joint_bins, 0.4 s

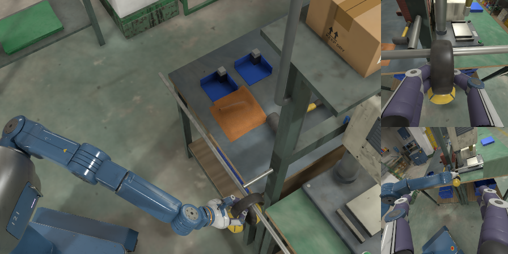R joints 172 25 92 41 -62 24, 578 -180 554, 39 81 -43, 76 -55 -35, 126, tips 0 -75 146, 12 74 147, -12 74 147. L joints 115 -16 47 125 44 -2, 832 187 259, 63 50 -59, 61 -79 -1, 0, tips 0 5 144, 12 -5 146, -12 -5 145. Torso joints 744. Camera 878 -298 1635, -18 47 -87, 97 25 -7

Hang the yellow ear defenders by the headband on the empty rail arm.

127 127 127 129 128 128 255 128 128 128 128 128 128 128 128 128 129 132 111 128 143 119 0 128 123 125 128 132 126 128 132 126 128
